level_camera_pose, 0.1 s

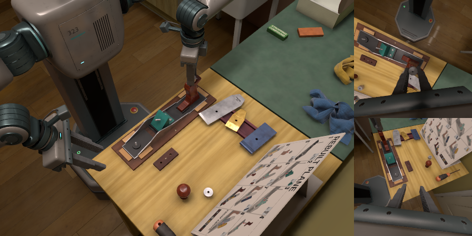R -233 766 383, 49 86 13, 25 0 -97, 46. L 29 811 703, 0 100 0, 21 0 98, 28. Base. Camera 959, -2 83 55, 100 3 0
R442691346549586513525500403046 L507703426500600500521500598028 B500500500

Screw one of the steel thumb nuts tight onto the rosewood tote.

L507703426501600500572499570000
